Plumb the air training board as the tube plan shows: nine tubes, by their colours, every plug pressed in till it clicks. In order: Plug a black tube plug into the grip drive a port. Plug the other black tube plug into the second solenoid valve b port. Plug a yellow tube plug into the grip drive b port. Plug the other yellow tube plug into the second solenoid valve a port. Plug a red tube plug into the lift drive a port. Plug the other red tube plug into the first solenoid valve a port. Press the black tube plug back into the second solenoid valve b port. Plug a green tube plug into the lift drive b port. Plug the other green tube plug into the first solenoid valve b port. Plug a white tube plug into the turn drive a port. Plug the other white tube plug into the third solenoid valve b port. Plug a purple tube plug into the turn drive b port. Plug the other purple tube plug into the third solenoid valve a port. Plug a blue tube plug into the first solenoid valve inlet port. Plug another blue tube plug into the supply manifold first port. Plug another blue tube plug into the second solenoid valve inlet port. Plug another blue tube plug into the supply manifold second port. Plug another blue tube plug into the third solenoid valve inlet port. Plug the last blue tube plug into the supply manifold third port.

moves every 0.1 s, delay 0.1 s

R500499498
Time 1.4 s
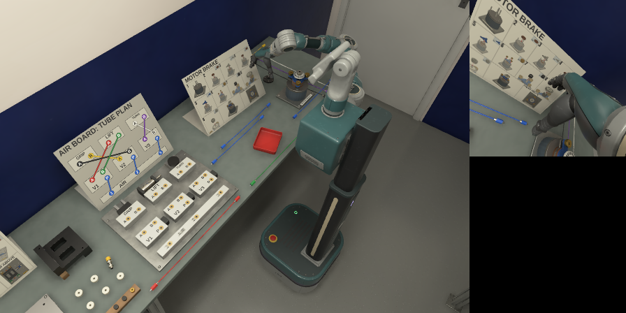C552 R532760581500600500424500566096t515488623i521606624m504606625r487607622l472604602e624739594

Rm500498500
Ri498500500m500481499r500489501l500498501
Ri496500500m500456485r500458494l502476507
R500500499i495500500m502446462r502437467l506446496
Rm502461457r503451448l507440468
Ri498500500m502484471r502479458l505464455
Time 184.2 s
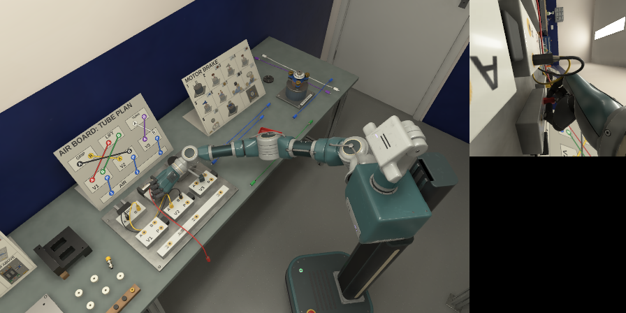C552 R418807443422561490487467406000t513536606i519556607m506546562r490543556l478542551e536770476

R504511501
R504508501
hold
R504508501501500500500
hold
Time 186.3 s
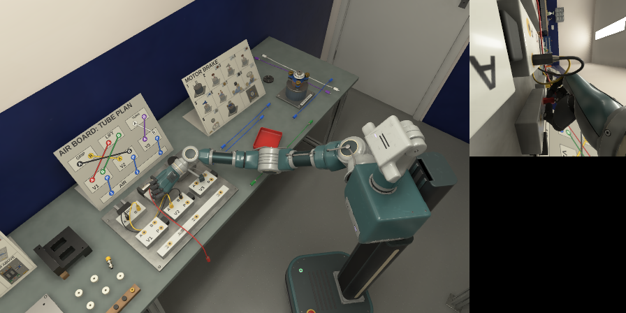C552 R418807443422561490487468406000t513535606i519556607m506544563r490542557l478541552e537780465

Rt503490500i498513500m500501509r500499504
Rt504490501i499506501m500501507r500500504
Rt504492501r500500503
R501503501t505493501m499501505r500500502l500500501
R510499502500501500500t505494501
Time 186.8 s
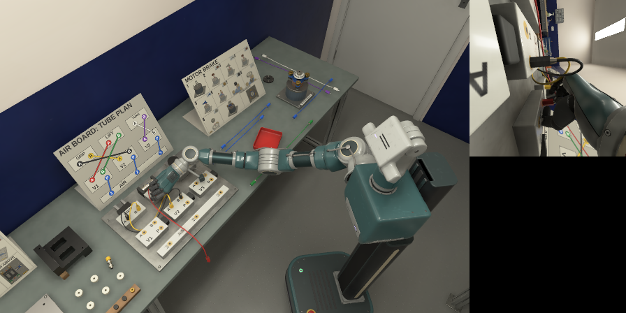C552 R418806443422561489487468406016t515526606i517570608m507543574r490541565l479539559e537781465

R523494503501502500500i500499500
R531486497504505501500t504497500m500501500
R532478486508510503500m500500498
R530474477510513505500t499502500i500499499
R529475472511513505500t498504500m500499498
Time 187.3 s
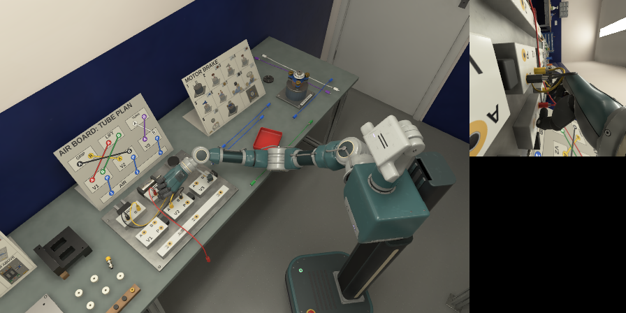C552 R428801442421561500480474406022t520520606i517570608m506544577r490540566l478539560e549789475

R529476471512514505500t498504500
R528477470512515505500
R535481467512515505500t499501500
R546486462511514504500
R557491459509512504500t498502499
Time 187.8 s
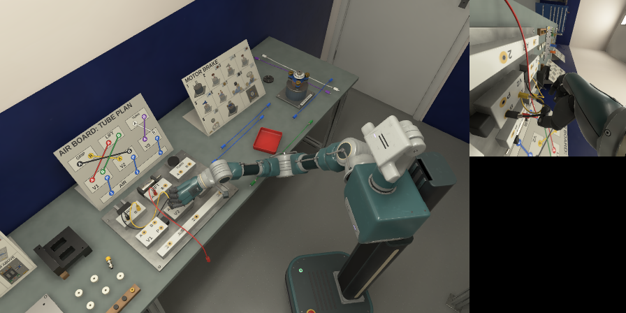C552 R443790429420551532458491410018t519523607i517569607m506543575r490540566l478539560e557799470

R563496458506508503500
R565506460504505501500
R561513463503504500500t499501499
R559515464503504500500
R559515463504503500500e529514482
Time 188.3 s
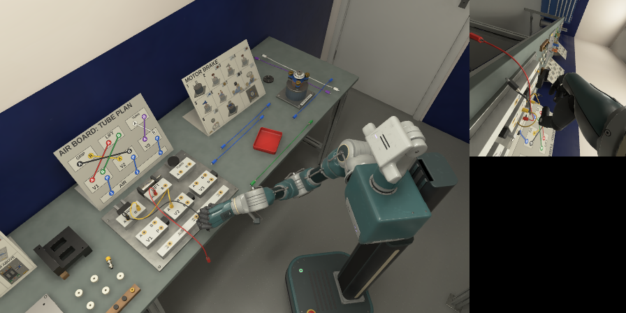C552 R474790409423544546447496415016t517525606i517569607m506543575r490540566l478539560e571812456

R558522464504503500500t501499500e529511489
R554532467503503500500e526507498
R544546472502502500500e529506503
R531557480502501500500e531505506
R521564486e530504506
